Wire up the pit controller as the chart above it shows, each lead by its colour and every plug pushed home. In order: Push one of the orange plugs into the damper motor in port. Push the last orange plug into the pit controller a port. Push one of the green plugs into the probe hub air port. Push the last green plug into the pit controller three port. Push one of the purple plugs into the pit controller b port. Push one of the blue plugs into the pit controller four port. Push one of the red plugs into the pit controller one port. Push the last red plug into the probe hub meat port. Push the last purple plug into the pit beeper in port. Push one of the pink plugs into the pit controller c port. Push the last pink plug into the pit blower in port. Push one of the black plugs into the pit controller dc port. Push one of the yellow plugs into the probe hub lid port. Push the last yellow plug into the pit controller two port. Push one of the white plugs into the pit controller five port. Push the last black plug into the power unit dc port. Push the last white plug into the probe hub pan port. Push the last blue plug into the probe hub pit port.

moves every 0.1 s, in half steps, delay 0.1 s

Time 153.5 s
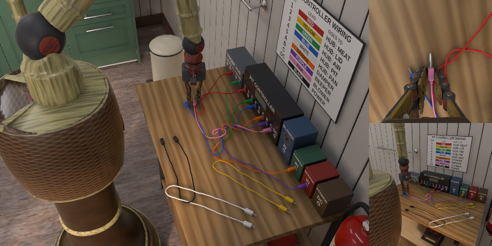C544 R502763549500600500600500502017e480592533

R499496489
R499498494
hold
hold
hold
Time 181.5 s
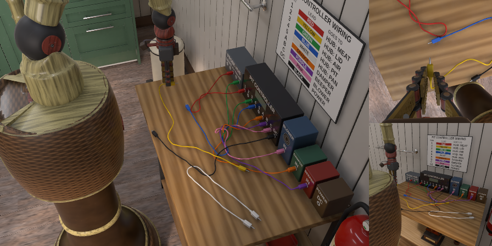C544 R477734548500600500506500400011e455564526

hold
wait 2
R498496496
R499498494
hold
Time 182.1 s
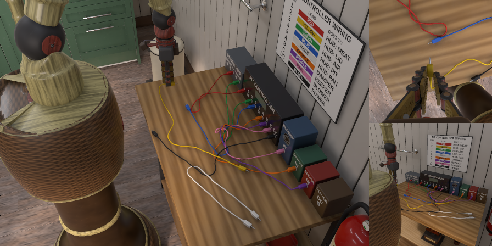C544 R477734548500600500506500400011e455564526

hold
hold
R498496510500498500500
R499498525500496500500
R503500545500494500500
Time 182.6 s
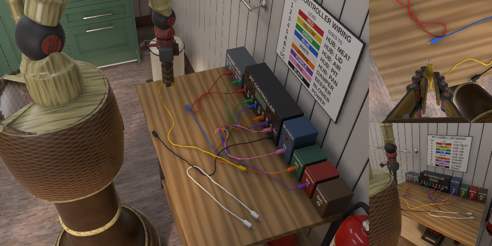C544 R477734548500600500506500400011e455565526

R511504561502492499500
R528508573502488499500
R549512581502488499500
R570514587500488500500
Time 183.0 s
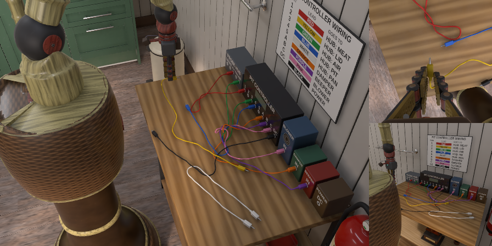C544 R479735560500600500512500401011e454568532

R582518589500486500500
R589518591502486499500
R590520588504488498500
R592520587504490498500
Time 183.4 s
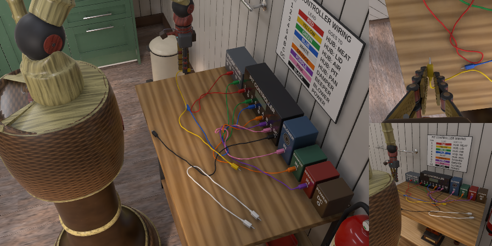C544 R495739578499600499521499402011e460579540

R591522585504490498500
R589528575501490497500
R585534562
R572536541503496496500
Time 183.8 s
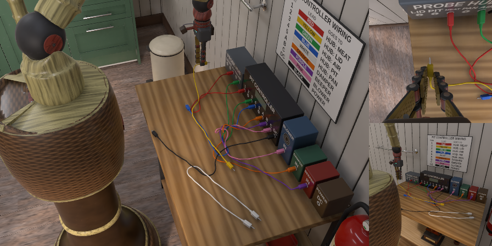C544 R513745596499600499528499404011e467595546

R561532526
R544526513
R530518508
R512508503
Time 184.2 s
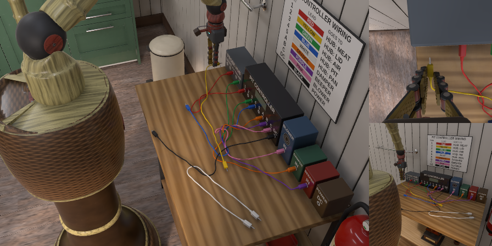C544 R526752603500600500530500405011e473609548

R504500500
R499496498500500500500
hold
Re506510508
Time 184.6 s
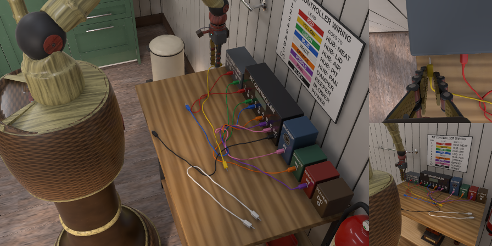C544 R528754604500600500530500405011e474612548

hold
hold
hold
hold
